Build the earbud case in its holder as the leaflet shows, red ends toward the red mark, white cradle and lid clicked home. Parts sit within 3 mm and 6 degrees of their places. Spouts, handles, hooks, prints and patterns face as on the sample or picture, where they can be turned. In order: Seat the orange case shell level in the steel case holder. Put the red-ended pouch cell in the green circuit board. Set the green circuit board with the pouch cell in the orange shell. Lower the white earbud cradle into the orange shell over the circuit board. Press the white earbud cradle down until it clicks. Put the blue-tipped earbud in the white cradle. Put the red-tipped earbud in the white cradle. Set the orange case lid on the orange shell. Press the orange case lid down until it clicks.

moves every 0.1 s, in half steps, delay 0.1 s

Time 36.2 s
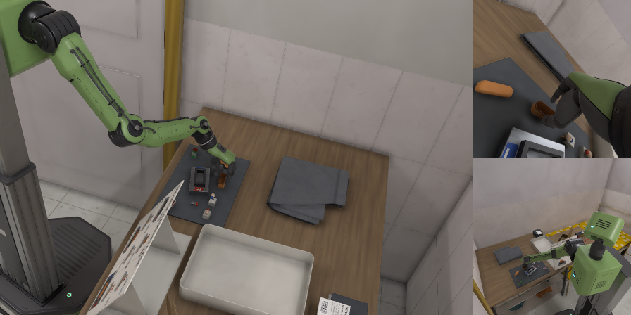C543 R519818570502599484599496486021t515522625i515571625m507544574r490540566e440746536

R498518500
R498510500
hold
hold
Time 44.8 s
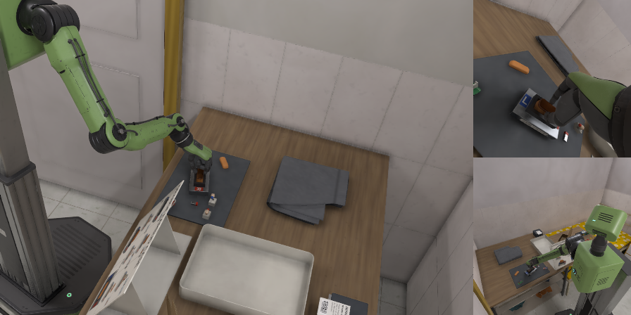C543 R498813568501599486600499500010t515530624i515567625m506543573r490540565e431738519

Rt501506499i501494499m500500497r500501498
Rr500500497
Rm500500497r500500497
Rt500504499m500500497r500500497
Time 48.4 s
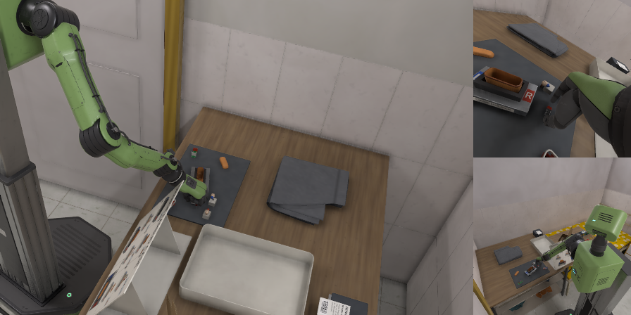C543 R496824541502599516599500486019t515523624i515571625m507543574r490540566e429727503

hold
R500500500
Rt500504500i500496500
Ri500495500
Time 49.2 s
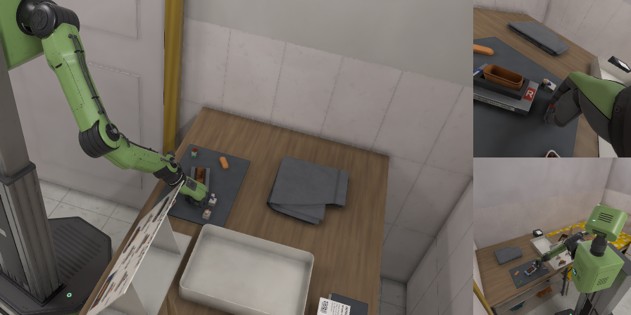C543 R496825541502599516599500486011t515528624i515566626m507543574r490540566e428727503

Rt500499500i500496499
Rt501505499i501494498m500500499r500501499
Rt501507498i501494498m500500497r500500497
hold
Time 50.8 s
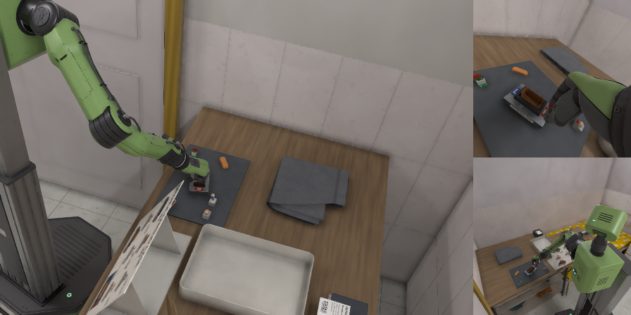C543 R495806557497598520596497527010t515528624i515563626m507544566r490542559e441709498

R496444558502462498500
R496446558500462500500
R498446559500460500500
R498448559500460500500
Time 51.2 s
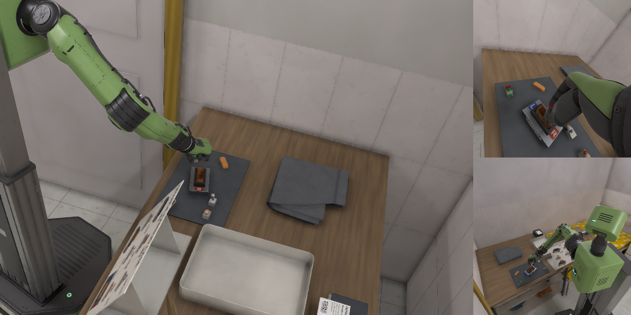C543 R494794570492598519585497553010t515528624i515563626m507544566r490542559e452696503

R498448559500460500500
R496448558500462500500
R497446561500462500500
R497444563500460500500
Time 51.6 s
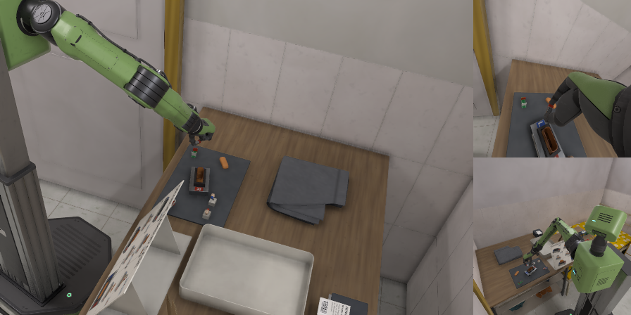C543 R493783582487598516566497575010t515528624i515563626m507544566r490542559e462683513

R497446563498460502500
R497444563498462502500
R495440562498462500500
R493438562498462498500
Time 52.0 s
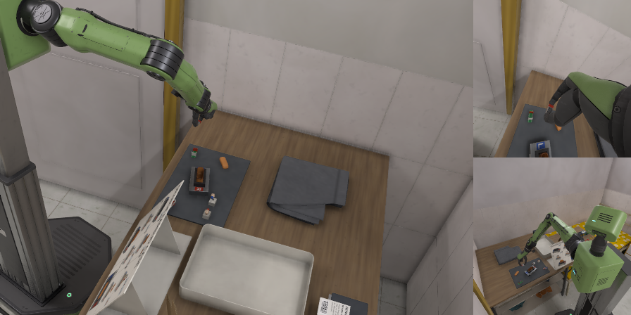C543 R492771596483598510541498591010t515528624i515563626m507544566r490542559e470670527

R492444556497466497500
R494452548497472497500
R495462540497478495500
R498472530497482495500
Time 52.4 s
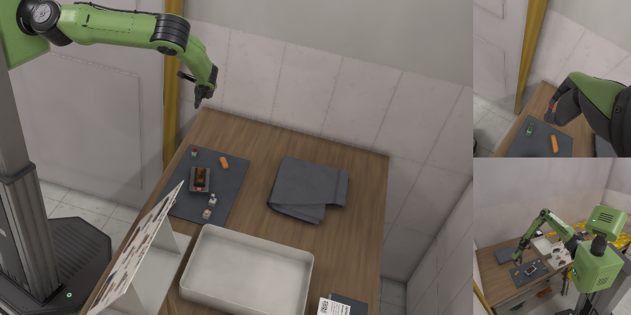C543 R491761606484599503520500598010t515528624i515563626m507544566r490542559e472659539

R497484516
R499494506
R498498500500500500500
hold
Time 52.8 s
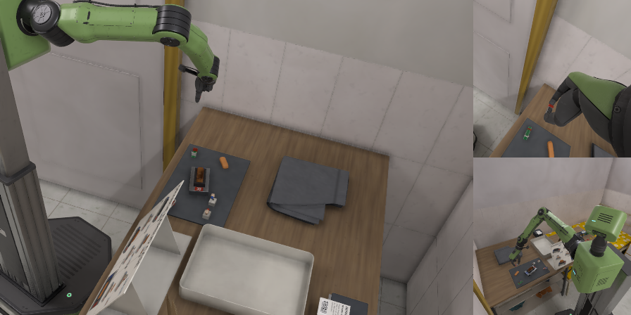C543 R491759608485599501516501599010t515528624i515563626m507544566r490542559e472657541

hold
R500506500
R500514500e500512500
R500524500e500522500
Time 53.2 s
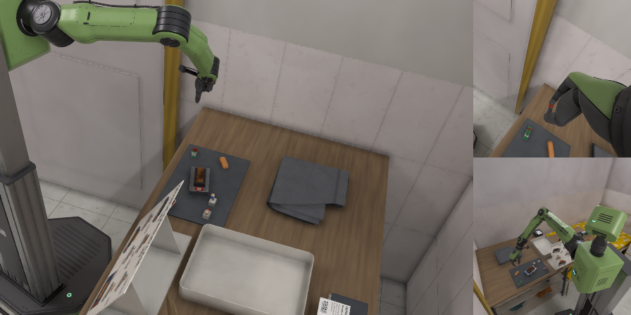C543 R491760608485599501516501599010t515528624i515563626m507544566r490542559e472658541

R500534500e500532500
R500542500e500540500
R500550502e500544502
R500558502e502546502
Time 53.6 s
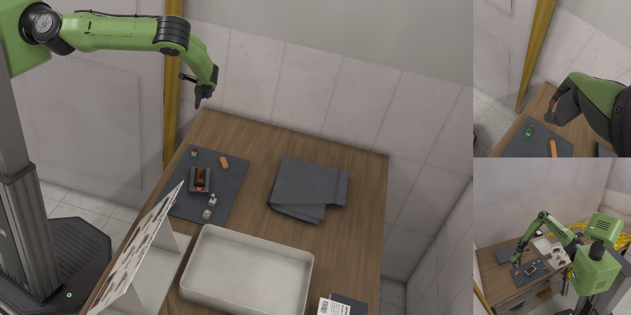C543 R491769608485599501516501599010t515528624i515563626m507544566r490542559e472667541

R500554502e502544502
R502552502e500544502
R503548505e500544500
R503548505e500544500
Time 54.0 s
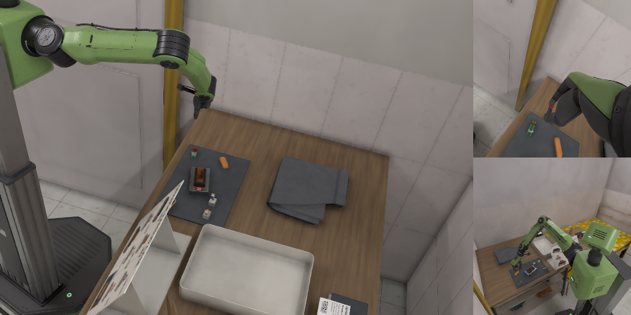C543 R490780607486599500517502599010t515528624i515563626m507544566r490542559e472677541

R501546504e500544500
R501550504e500544502
R501552504e500544502
R501550504e500544500
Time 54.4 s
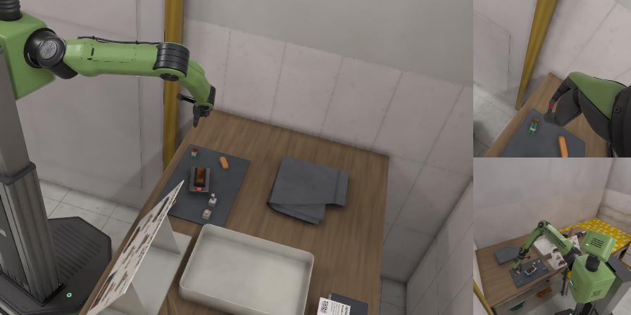C543 R490790607486599500517502599010t515528624i515563626m507544566r490542559e472687542

R501548504e500544500
R503548503e500544500
R503550503e500544500
R501550504e500544500
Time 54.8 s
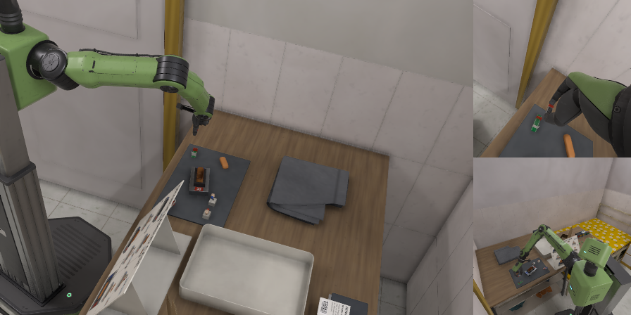C543 R491799607486599500517502599010t515528624i515563626m507544566r490542559e472697541

R501550504e500544500
R501546504e500544500
R501548504e500544500
R501550504e500544500
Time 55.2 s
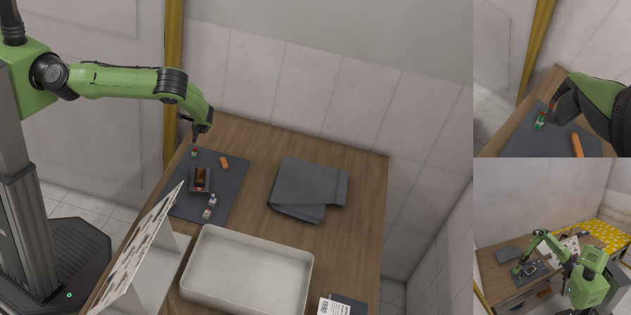C543 R490809608486599501517502599010t515528624i515563626m507544566r490542559e472707541

R502548502e500544500
R502540502e500544500
R502528502e500534500
R500516502e500518500
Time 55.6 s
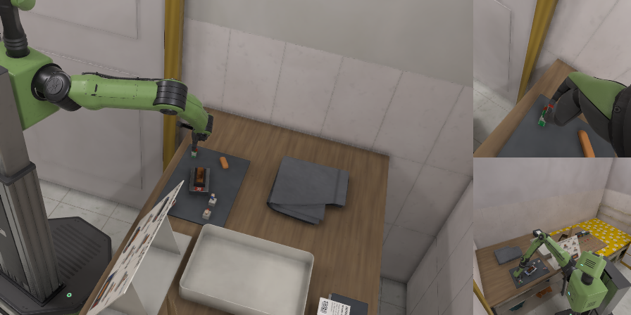C543 R491818608485599501516501599010t515528624i515563626m507544566r490542559e472716541

hold
hold
hold
hold
R500502498500498500500
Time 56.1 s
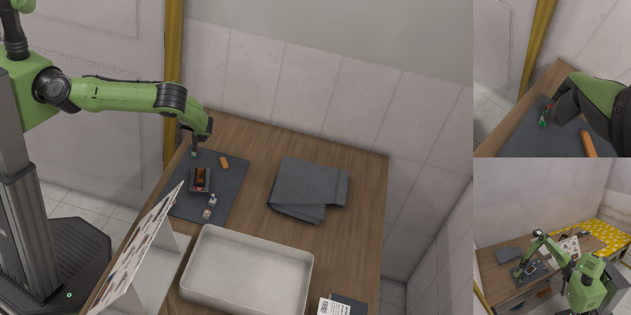C543 R491818608485599501516501599010t515528624i515563626m507544566r490542559e472717541

R498500498498496500500
R498500498498496500500
hold
hold
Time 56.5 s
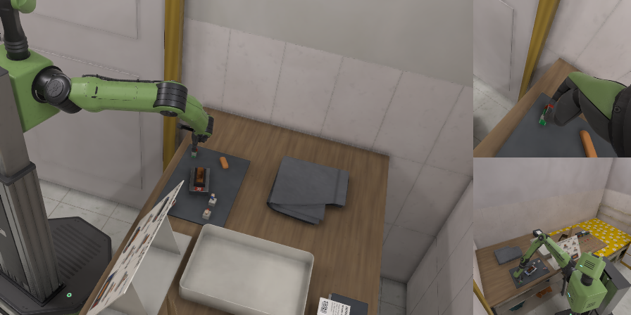C543 R490818607485599500514502599010t515528624i515563626m507544566r490542559e472716542

hold
R500506500e500508498
R500512500e500514498
R500512502e500514500
hold
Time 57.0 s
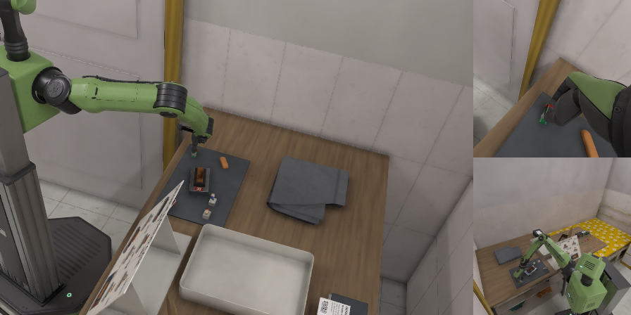C543 R490820607485599500514502599010t515528624i515563626m507544566r490542559e472718542

hold
hold
hold
hold
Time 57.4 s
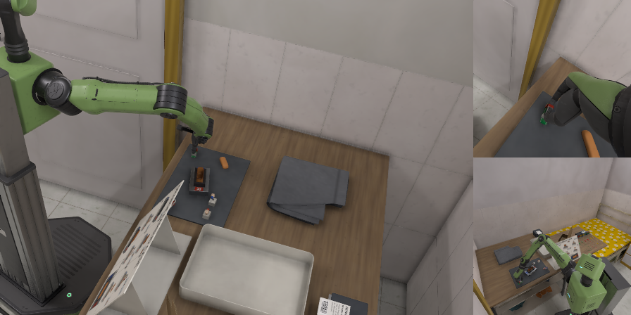C543 R491820608485599500514502599010t515528624i515563626m507544566r490542559e472718542

Rt501504499i500497499
Rt500501500i500499500
Rt500499500i500501500
Rt500497500i500502500
Rt500496500i500504500
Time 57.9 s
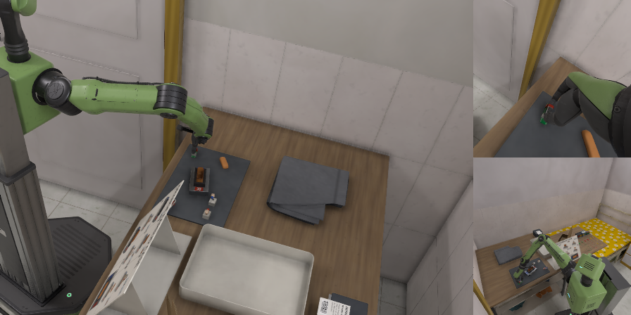C543 R490820608485599500514502599012t515527625i515564626m507544566r490542559e472718542

Rt500495500i500507500m500500502r500499501
Rt500497500i500505500r500499504
Rt500499500m499500506r500499505
Rm499500506r500499505
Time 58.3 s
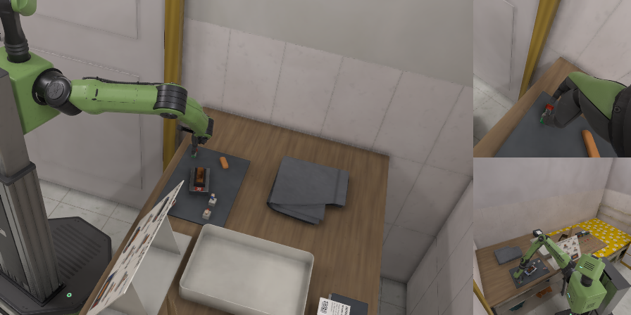C543 R490820608485599500514502599019t515523625i515571626m507544568r490541562e472718542

hold
hold
Rm500500501
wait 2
R502488500503496507500
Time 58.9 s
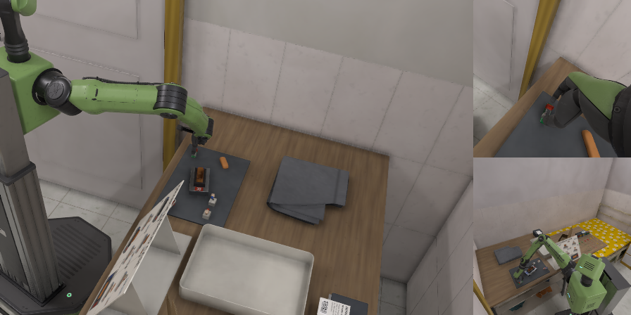C543 R490820608485599500514502599019t515523625i515571626m506543574r490540565e472718542

R504474499506494511500
R509460498507492516500
R509452498508494518500t500497500i500502500
R515454497506498518500
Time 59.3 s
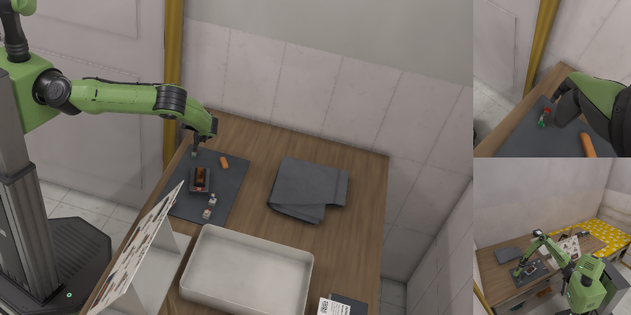C543 R491814607476597503509499600019t515523625i515571626m506543574r490540565e472718540

R517464496503502515500
R511478498i499501499
hold
hold
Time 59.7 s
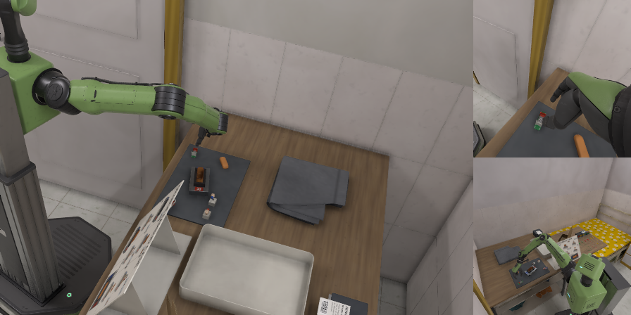C543 R494807607468595506510497599023t515520625i515573625m506543574r490540565e471717539

hold
R500502500
R500510500e500512500
R500526500e500526500
R500536500e500538500
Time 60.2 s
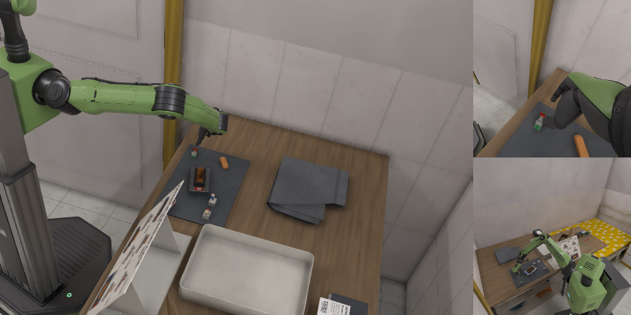C543 R494809607469595506510497599023t515520625i515574625m506543574r490540565e471720539

R502536502e500536500
R502522502e500524500
hold
R498500500
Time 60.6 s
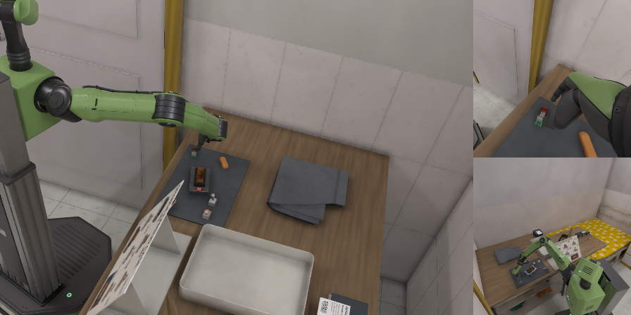C543 R494815607468595506510497599023t515520625i515574625m506543574r490540565e471725540

hold
hold
R500500500
R496504501
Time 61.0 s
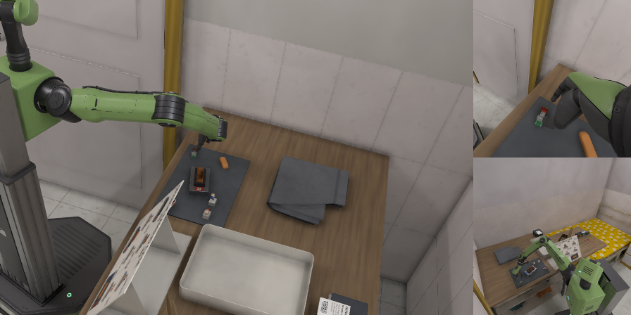C543 R494815607469595506510497599023t515520625i515574625m506543574r490540565e471725539

R485512503500502502500
R479522502498504500500
R487528501497506495500
R496528501495506493500
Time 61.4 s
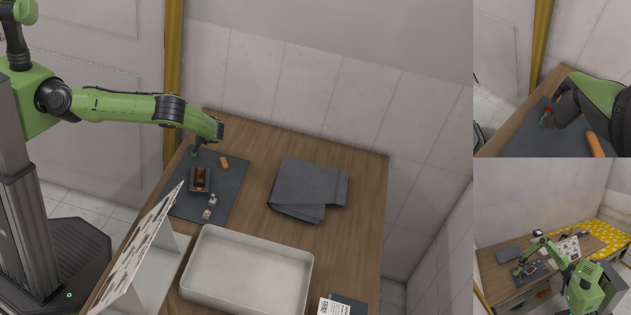C543 R491819607470595505513499599023t515520625i515574625m506543574r490540565e472726539

R498522502495504493500
R498514500497502493500
hold
R500500500
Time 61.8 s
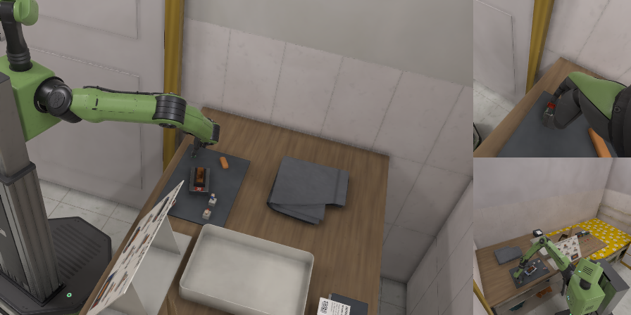C543 R491823607474596504514500599023t515520625i515574625m506543574r490540565e472726540

hold
Rt500506500i500496500
hold
Rt500506500i500496500
Rt500505500i500496500
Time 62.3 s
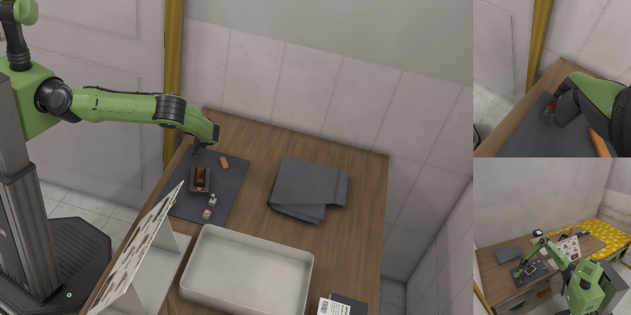C543 R491823607474596504515500599017t515525625i515571625m506543574r490540565e472726540

Rt500505500i500496500
Rt500502500i500499500
Rt500505498i501495499m500500498r500500499
Rm500500497r500500497
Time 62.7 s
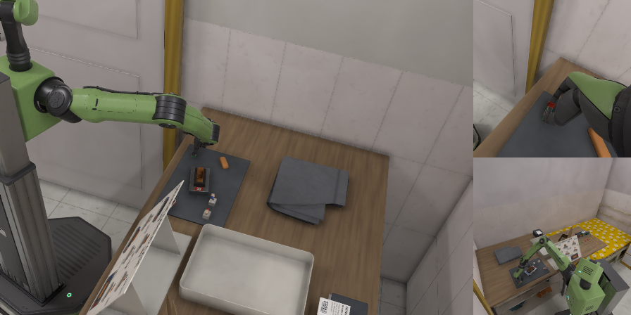C543 R491823607474596504515500599014t515527625i515570626m506543574r490540565e472726540

Rt500507499i500493499m500500497
Ri500493499m500500497r500500497
Rt501506499m500500497r500500497
Rm500500497
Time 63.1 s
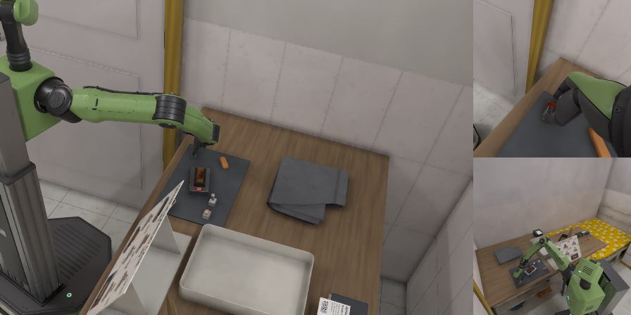C543 R491823607474596504515500599013t515528625i515569626m506543570r490540562e472726540

hold
R500498500m500501498r500501499
R500492500e500492498
R500482500e500482500
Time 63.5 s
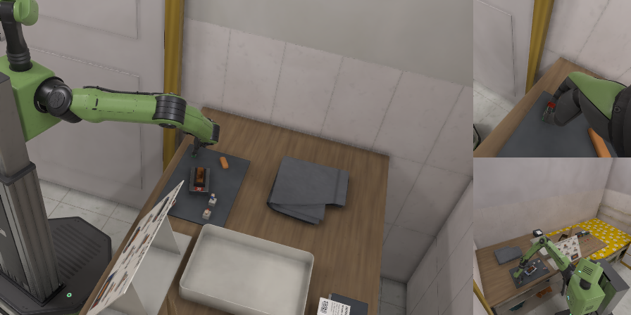C543 R491822607474596504515500599014t515527625i515569626m506544567r490541560e472726540

R498472500e500472498
R498464500e500464498
R498456500e500460498
R498450500e500456500
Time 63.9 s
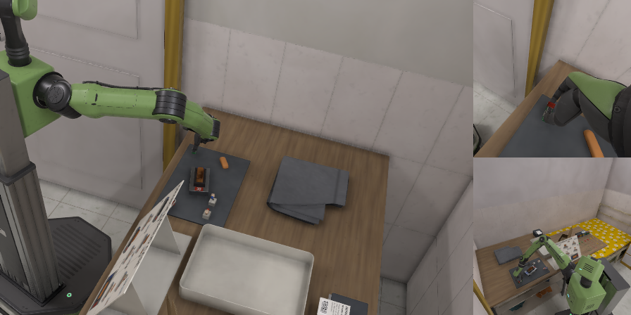C543 R491816608474596504515500599014t515528625i515569626m506544566r490541559e472718540

R500442500e500452500
R500444498e500454500
R498450498e500456498
R497452497e500456498
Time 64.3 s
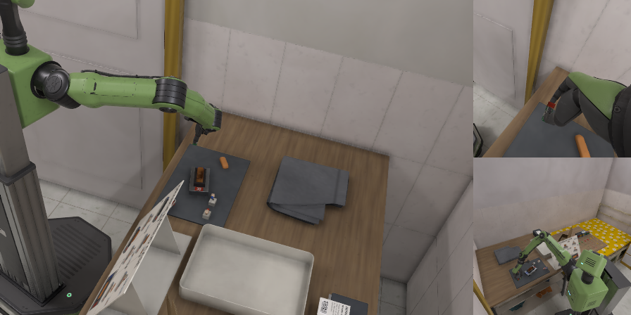C543 R491804608473596504514500599014t515528625i515569626m506544566r490541559e472708540

R497452497e500456500
R497452497e500456500
R497452497e500456500
R497452497e500456500
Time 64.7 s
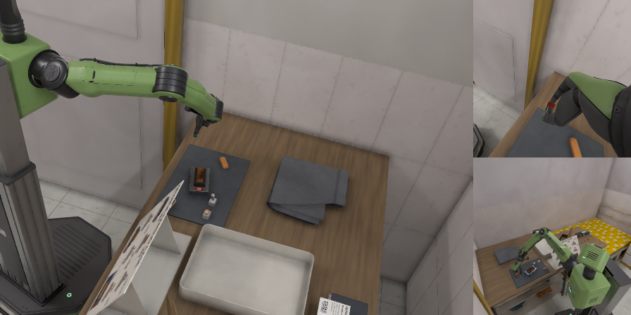C543 R491795608473596504514500599014t515528625i515569626m506544566r490541559e472698540

R497452497e500456500
R498452498e500456500
R498450498e500456500
R498450498e500456500
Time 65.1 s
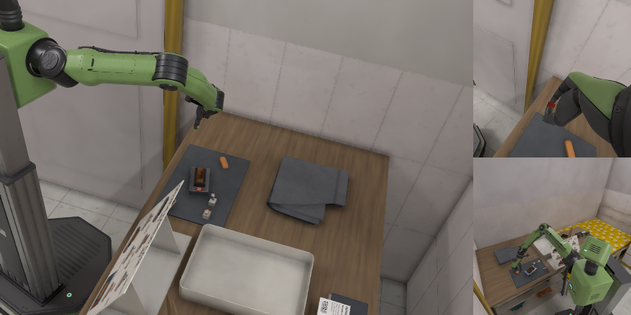C543 R491785608473596504514500599014t515528625i515569626m506544566r490541559e472688540

R497450497e500456500
R497454497e500456500
R497452497e500456500
R498452498e500456500
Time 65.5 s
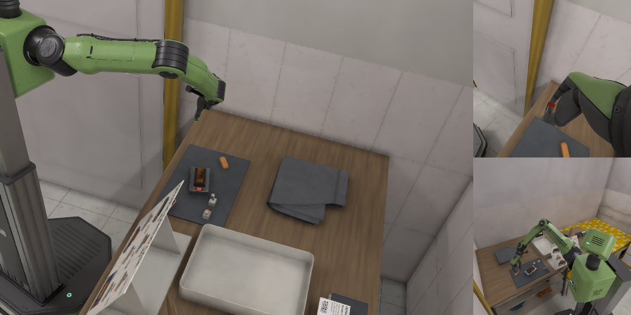C543 R491775608473596504514500599014t515528625i515569626m506544566r490541559e472678540

R498450498e500456500
R498452498e500456500
R497456497e500456500
R497462497t499506499r500501499e500458500
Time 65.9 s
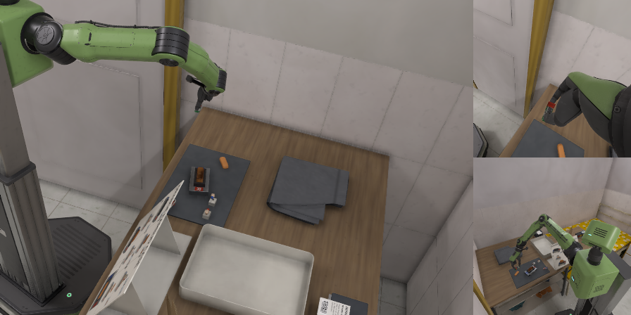C543 R491765608473596504514500599014t515528625i515569626m506544566r490541559e472668540

R498472498e500468500
R500482500e500482500
hold
hold
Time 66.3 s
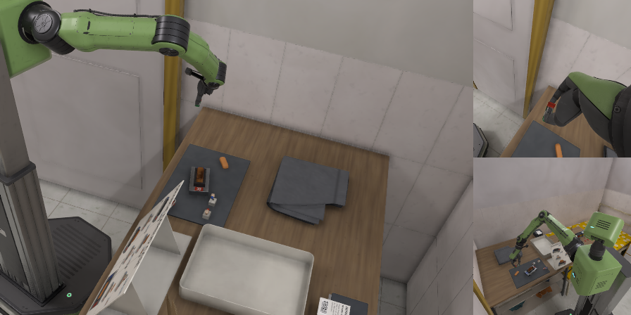C543 R491760607474596504515500599014t514527625i515569626m506544566r490542559e472663540

hold
hold
Rt501507498
R500498500500502500500
R501504494503510505500
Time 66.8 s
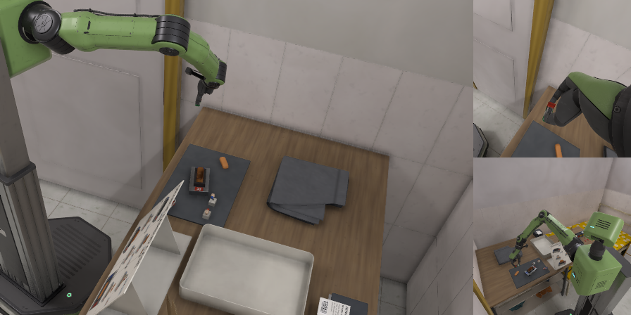C543 R491760607474596504515500599014t514528625i515569626m506544566r490542559e472663540

R503514486504520509500
R507522479506528510500
R509526479508534510500
R506530483507538508500
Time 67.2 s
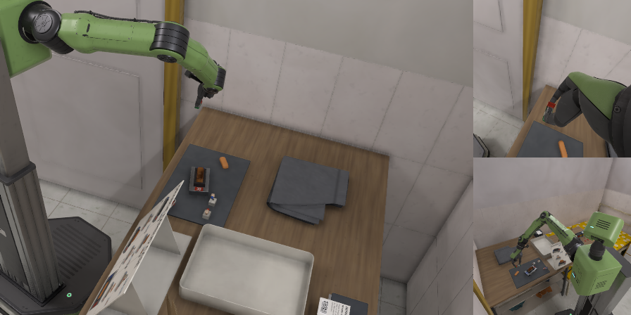C543 R492763605469594512531498595014t514528624i515569626m506544566r490542559e471670532

R505534485505538503500
R505534487504538501500
R504532489502538498500
R505530487501538496500
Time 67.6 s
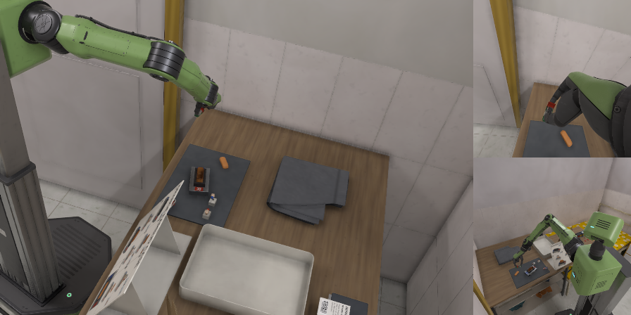C543 R493770602472593524556495583014t514528624i515569626m506544566r490542559e468678523

R503530484501538496500
R499526484501540496500
R498524483501540496500
R498520481501538496500t502506499
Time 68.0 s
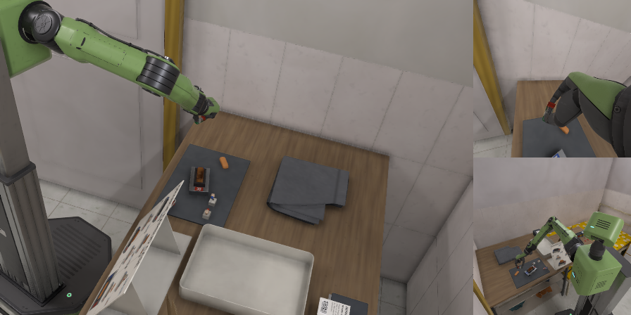C543 R494776599481593531575493566014t514528624i515569626m506544566r490542559e466683518

R498518479501538496500
R499514477501538496500
R497512475501538496500
R495512474502538498500
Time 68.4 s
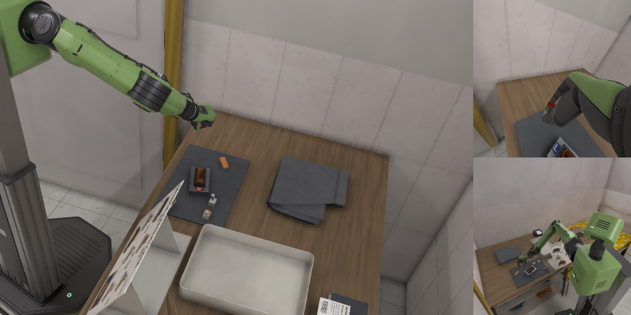C543 R494780594495593536592490538014t516527625i515569626m506544566r490542559e460694510

R495512474504538499500
R497510475504538499500
R497510475504540499500
R497510477504540501500
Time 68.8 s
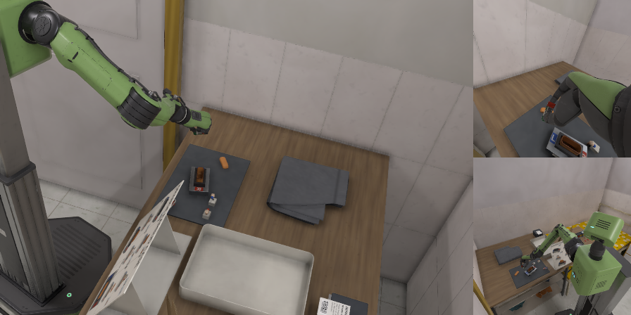C543 R494783589506592538599489510014t516527625i515569626m506544566r490542559e453705505

R496512479504538501500
R498512479503538503500
R498512479503538503500
R500514482503538505500
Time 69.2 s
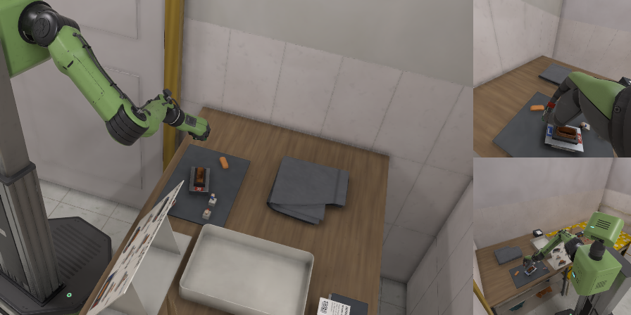C543 R494785584516591537598491481014t516527625i515569626m506544566r490542559e445718504

R501516484503538505500t499506499
R501516484503538505500
R501516484503538505500
R501516484503538507500
